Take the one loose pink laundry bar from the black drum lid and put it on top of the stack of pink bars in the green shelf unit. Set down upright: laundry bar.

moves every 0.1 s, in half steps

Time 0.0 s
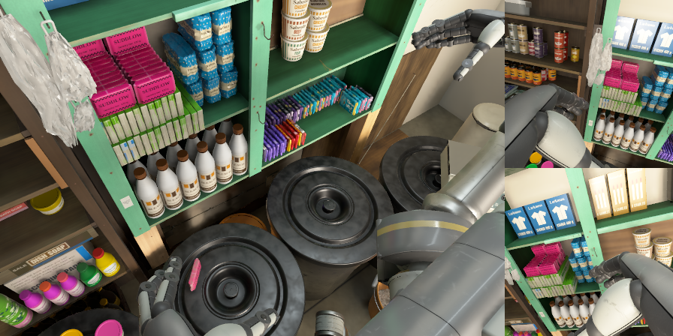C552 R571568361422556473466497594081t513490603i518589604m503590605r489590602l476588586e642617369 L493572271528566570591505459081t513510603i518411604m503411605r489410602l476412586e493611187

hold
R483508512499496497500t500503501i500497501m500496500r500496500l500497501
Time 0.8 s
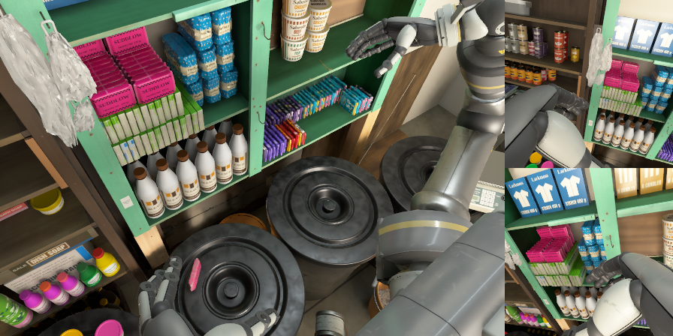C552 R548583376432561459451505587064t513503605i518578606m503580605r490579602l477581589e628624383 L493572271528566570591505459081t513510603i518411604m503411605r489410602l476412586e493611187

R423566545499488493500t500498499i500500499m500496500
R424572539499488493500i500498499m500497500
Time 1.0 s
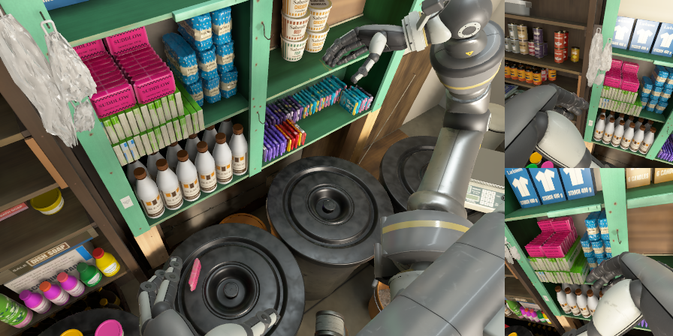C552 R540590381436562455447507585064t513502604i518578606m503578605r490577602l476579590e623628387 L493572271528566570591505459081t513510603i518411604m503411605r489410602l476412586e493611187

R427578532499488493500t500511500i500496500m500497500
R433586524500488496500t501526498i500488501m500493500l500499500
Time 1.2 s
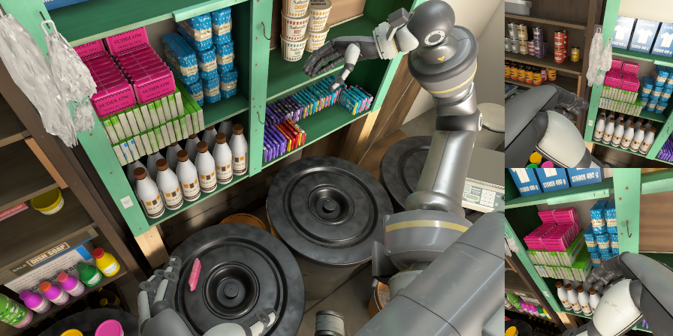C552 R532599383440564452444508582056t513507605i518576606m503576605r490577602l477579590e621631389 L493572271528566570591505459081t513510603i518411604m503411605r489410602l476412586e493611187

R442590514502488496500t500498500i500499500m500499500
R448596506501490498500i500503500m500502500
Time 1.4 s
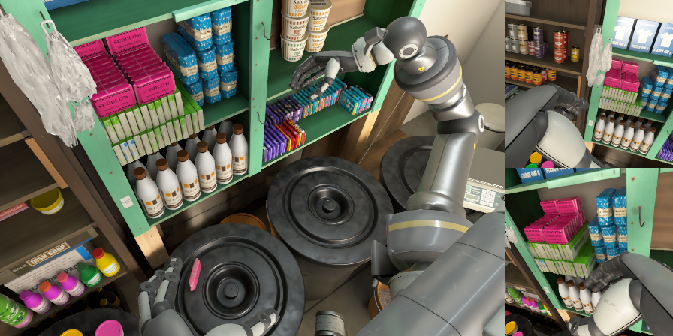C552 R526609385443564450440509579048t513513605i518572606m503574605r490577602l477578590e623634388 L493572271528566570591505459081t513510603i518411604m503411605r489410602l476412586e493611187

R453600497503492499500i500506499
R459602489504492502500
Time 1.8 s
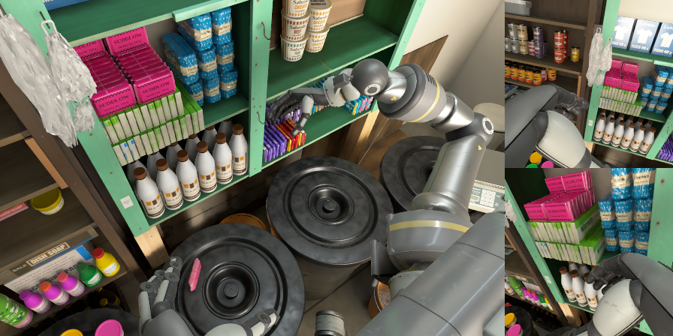C552 R517631382445565447435506576062t513502605i518576605m503577605r490577602l476578590e628636385 L493572271528566570591505459081t513510603i518411604m503411605r489410602l476412586e493611187

R467602476503490504500
R469602472503490504500e504508497
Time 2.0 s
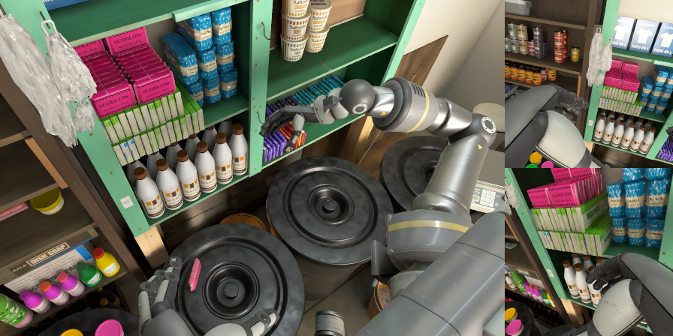C552 R514642379446565446432505573062t513502605i518576605m503577605r490577602l476578590e629636384 L493572271528566570591505459081t513510603i518411604m503411605r489410602l476412586e493611187

R469602472503490504500e498506504
R467602471502490505500e487502509
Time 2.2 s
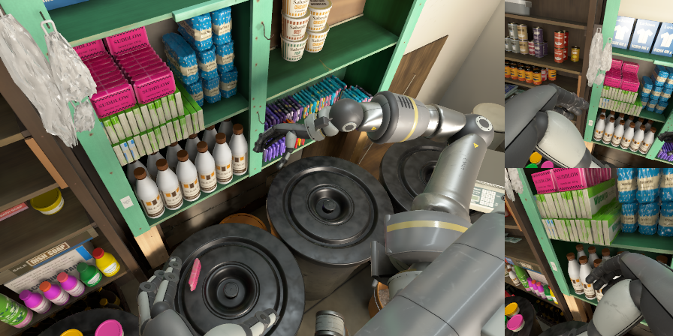C552 R510653376447564445429503570062t513502605i518576605m503577605r490577602l476578590e629637385 L493572271528566570591504459081t513510603i518411604m503411605r489410602l476412586e493611187

R467602471502488505500e477500516
R466602473502488505500e463504522
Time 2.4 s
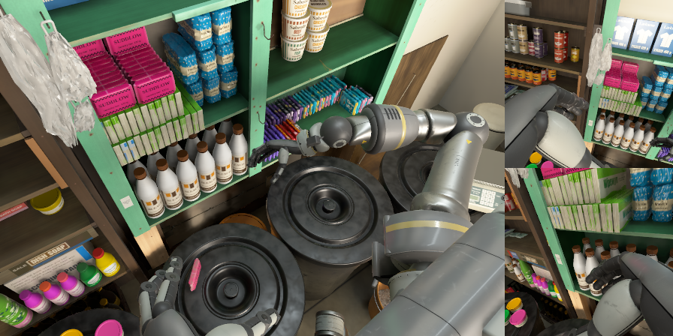C552 R507664373449564443426501567062t513502605i518576605m503577605r490577602l476578590e627637386 L493572271528566570591505459081t513510603i518411604m503411605r489410602l476412586e493611187

R461602475502486505500e451508528
R459600478500484504500e439514531
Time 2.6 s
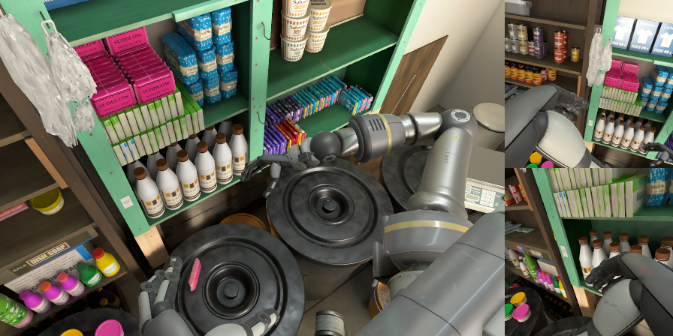C552 R503675370451563440422499563062t513502605i518576605m503577605r490577602l476578590e622637389 L493572271528566570591505459081t513510603i518411604m503411605r489410602l476412586e493611187

R456600481501484503500
R453598482501484503500
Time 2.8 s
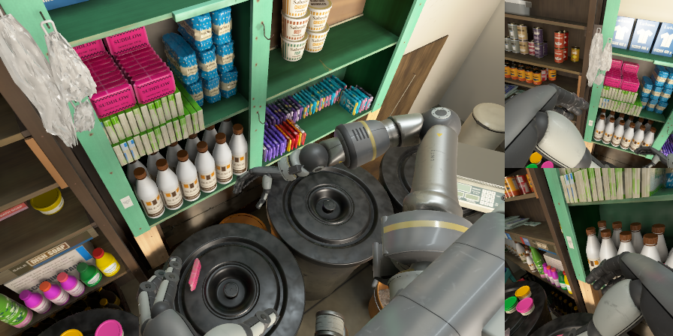C552 R498686368454563437418498558062t513502605i518576605m503577605r490577602l476578590e614639393 L493572271528566570591505459081t513510603i518411604m503411605r489410602l476412586e493611187

R452598484498484504500
R459580489499486502500
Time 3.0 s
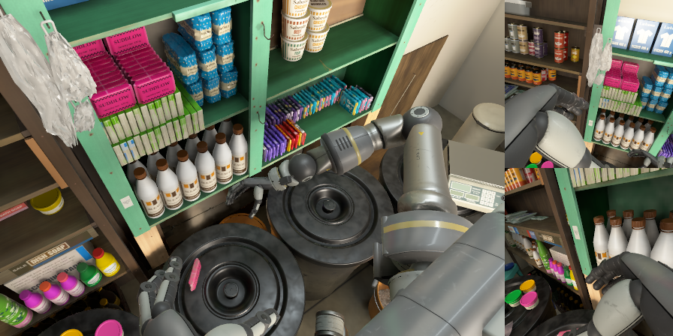C552 R493696366457561434415497553062t513502605i518576605m503577605r490577602l476578590e605642396 L493572271528566570591505459081t513510603i518411604m503411605r489410602l476412586e493611187

R469554494500490500500
R479536497500492500500
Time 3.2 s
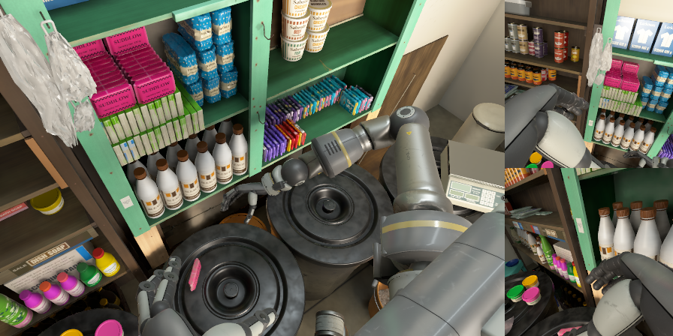C552 R490701365459561432413497550062t513502605i518576605m503577605r490577602l476578590e599643398 L493572271528566570591505459081t513510603i518411604m503411605r489410602l476412586e493611187

R483530499499494502500
R480530499499494502500
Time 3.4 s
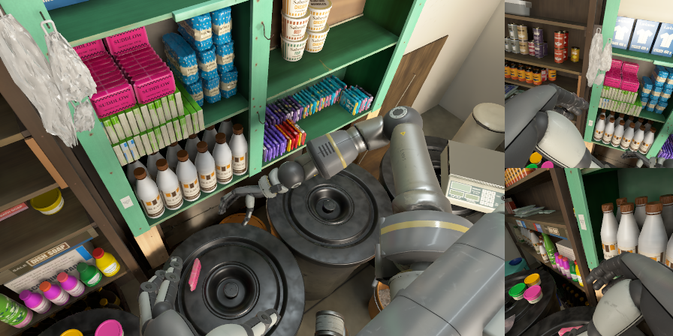C552 R488704365460561431412497548062t513502605i518576605m503577605r490577602l476578590e595644398 L493572271528566570591505459081t513510603i518411604m503411605r489410602l476412586e493611187

R479532499500494500500
R470546497500490500500
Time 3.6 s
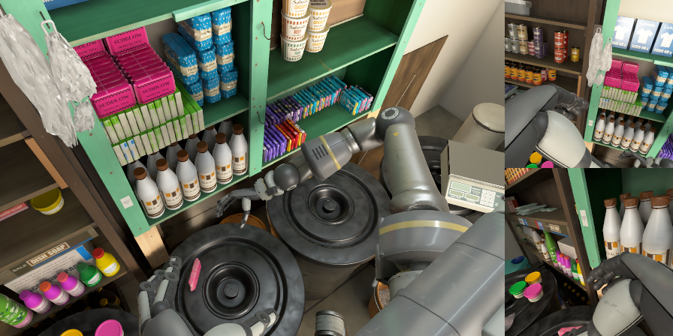C552 R486708364462561430411497546062t513502605i518576605m503577605r490577602l476578590e591645399 L493572271528566570591505459081t513510603i518411604m503411605r489410602l476412586e493611187

R457568497497484501500e424532501
R442584497497478501500e402542495
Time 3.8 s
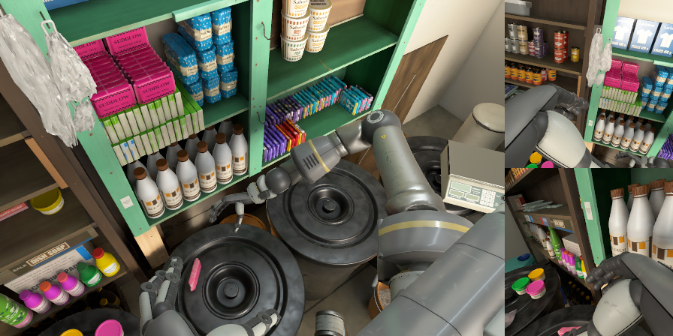C552 R481716364467560427408497539062t513502605i518576605m503577605r490577602l476578590e583648399 L493572271528566570591505459081t513510603i518411604m503411605r489410602l476412586e493611187

R440598496496478498500e389546487
R435592498498478499500e382540477
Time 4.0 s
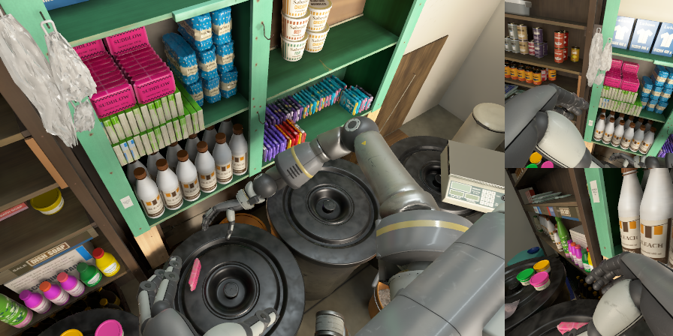C552 R474727363473559424405497531062t513502605i518576605m503577605r490577602l476578590e571653398 L493572272528566570591505459081t513510603i518411604m503411605r489410602l476412586e493611187

R435590502498480499500e378546464
R437588501498482499500
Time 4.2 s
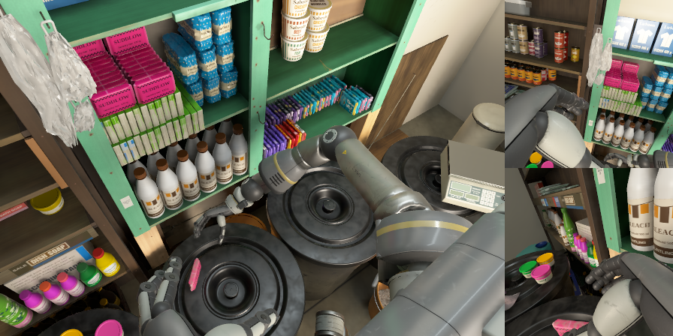C552 R467736363480558421403498524062t513502605i518576605m503577605r490577602l476578590e558658394 L493572271528566570591505459081t513510603i518411604m503411605r489410602l476412586e493611187

R442584501498484499500
R454576498498486499500
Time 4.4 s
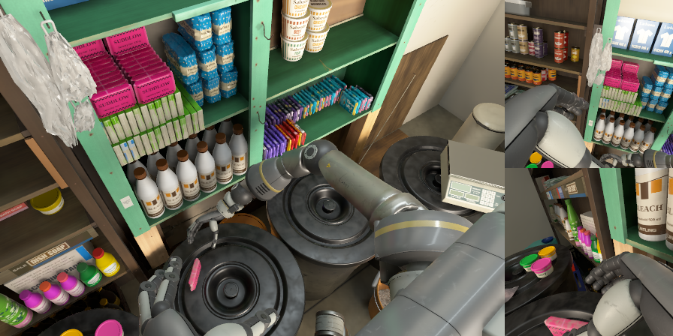C552 R462745363485557419402499518062t513502605i518576605m503577605r490577602l476578590e547664388 L493572271528566570591505459081t513510603i518411604m503411605r489410602l476412586e493611187

R468564493500490500500
R483546494
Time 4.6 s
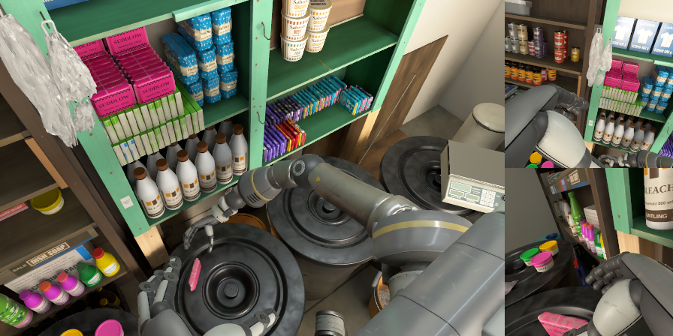C552 R459751362488557419401499514062t513502605i518576605m503577605r490577602l476578590e540671381 L493572271528566570591505459081t513510603i518411604m503411605r489410602l476412586e493611187

R492520498
hold
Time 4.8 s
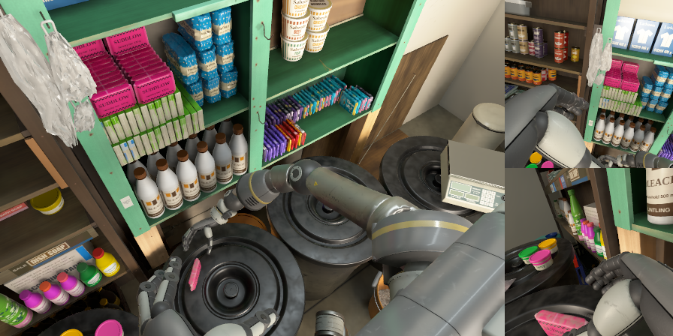C552 R458753362487557419401499514062t513502605i518576605m503577605r490577602l476578590e538674379 L493572271528566570591505459081t513510603i518411604m503411605r489410602l476412586e493611187

R499500502500500500500
hold
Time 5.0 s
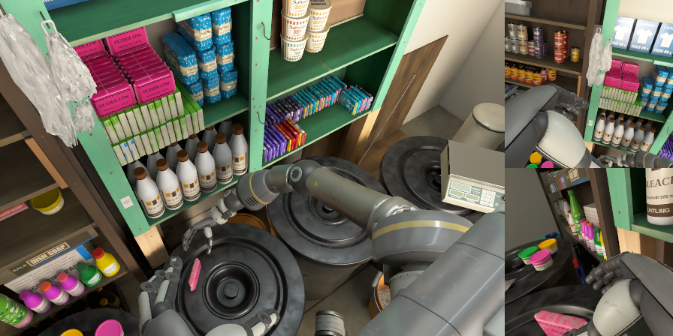C552 R458753362488557419401499514062t513502605i518576605m503577605r490577602l476578590e538674379 L493572271528566570591505459081t513510603i518411604m503411605r489410602l476412586e493611187

hold
R498516486t500503500i500496500m500497500r500497500l500492501
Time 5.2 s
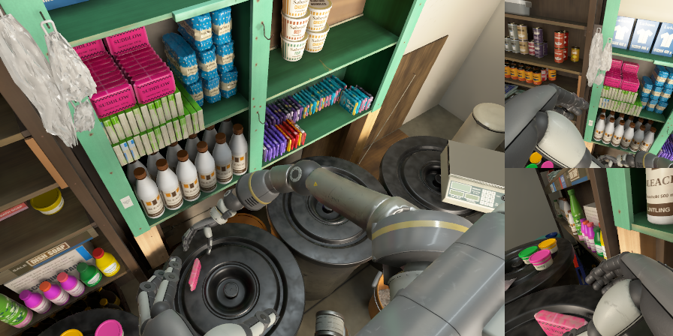C552 R458753362488557419401499514062t513502605i518576605m503577605r490577602l476578590e538674379 L493572271528566570591505459081t513510603i518411604m503411605r489410602l476412586e493611187

R494534471t500507500i500492500m500493500r500493500l500489501
R490550455t500510500i500490500m500490500r500490500l500487501
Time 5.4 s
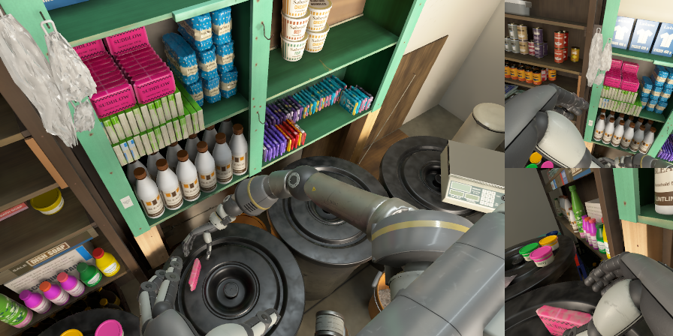C552 R458758358488557419401499514053t513506605i518571605m503572605r490572602l476569591e537677376 L493572271528566570591505459081t513510603i518411604m503411605r489410602l476412586e493611187

R489552453t500511500i500489500m500489500r500489500l500489500
R493544459t500511500i500489500m500489500r500489500l500489500
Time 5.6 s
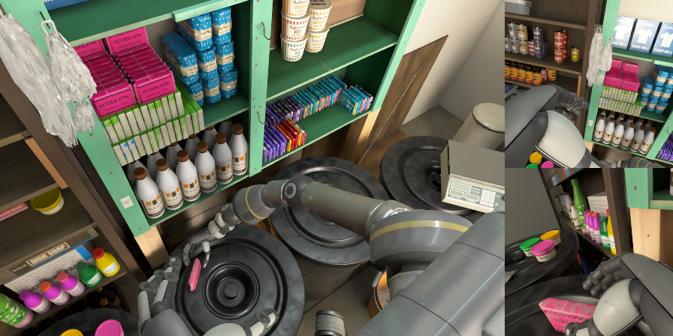C552 R457763353488557419401499514039t513513605i518564605m503565605r490565602l476562592e535682371 L493572271528566570591505459081t513510603i518411604m503411605r489410602l476412586e493611187

R496532471502500501500t500510500i500489500m500489500r500489500l500489500
R498520481t500510500i500489500m500489500r500489500l501495500
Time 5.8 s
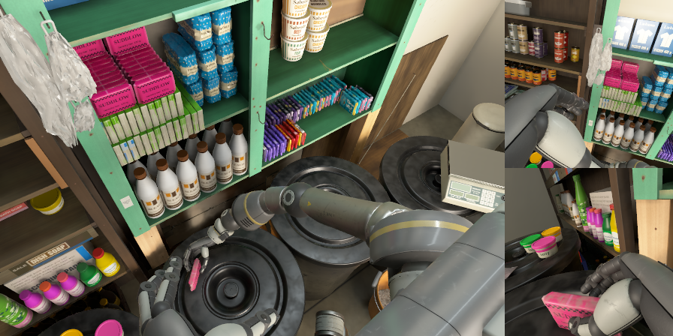C552 R456766350488558419401498514027t513519605i518557605m503558605r490558602l476555592e534685368 L493572271528566570591505459081t513510603i518411604m503411605r489410602l476412586e493611187

R499514488t500510500i500494500m500490500l501495500
R498508495t500505500i500495500m500494500r500495500
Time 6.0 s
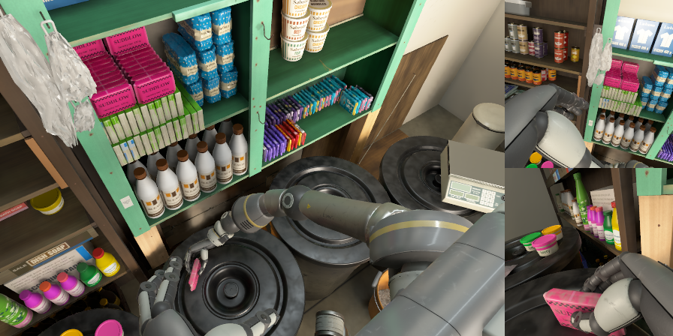C552 R456767349488558419401498514016t513524605i518553605m503553606r490553602l477553592e534687367 L493572271528566570591505459081t513510603i518411604m503411605r489410602l476412586e493611187

Rt500504500i500496500m500496500r500496500
Rt501514495i500492498m500496498r500494500l500496500
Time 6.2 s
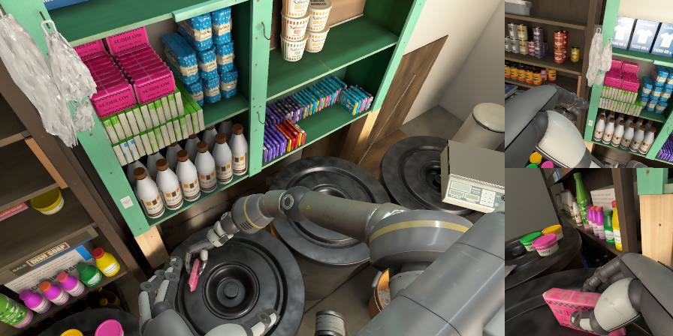C552 R456767349488558419401498514015t513524605i518552606m503551606r490551602l477552592e533687366 L493572271528566570591505459081t513510603i518411604m503411605r489410602l476412586e493611187

Rt503529487i499486494m500493496
Rt504534482i499483492m500492495r500494498
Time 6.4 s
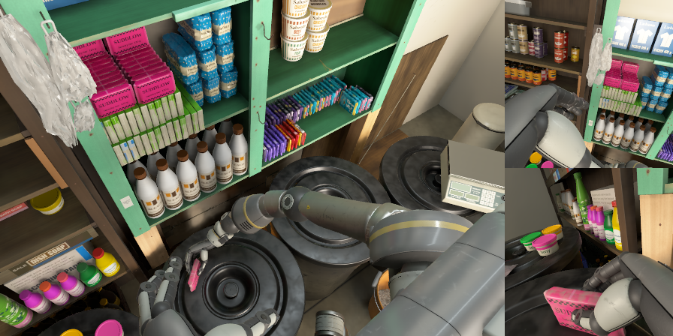C552 R456768349488558419401498514013t514527604i517552605m503551605r489550603l477549592e533687366 L493572271528566570591505459081t513510603i518411604m503411605r489410602l476412586e493611187

Rt503530485i499484493r501493497
Rt502532484i499479491m501489496l500498500
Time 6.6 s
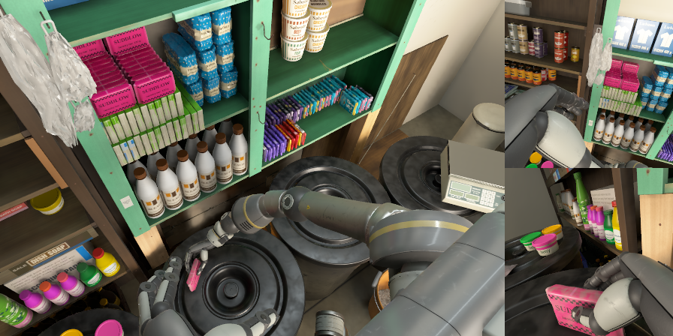C552 R456768349488558419401498514012t515528604i517553606m503551605r489549602l477549592e533687366 L493572271528566570591505459081t513510603i518411604m503411605r489410602l476412586e493611187

Ri499477491
Rt500531484i498478491r500495498
